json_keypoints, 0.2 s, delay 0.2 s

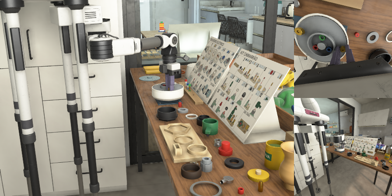R 497 -259 84, 1 -1 -100, 9 -100 1, 17. Base. Camera -273 -1662 527, 40 87 -29, 90 -43 -3
{"arm": {"points": [495.9, -257.9, 203.7, 495.1, -240.8, 83.6, 498.5, -277.3, 83.9]}, "base": [0.0, 0.0, 0.000]}

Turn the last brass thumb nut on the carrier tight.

{"arm": {"points": [496.4, -258.0, 203.7, 502.7, -246.1, 83.6, 491.1, -272.1, 83.8]}, "base": [-0.2, 0.0, 0.000]}
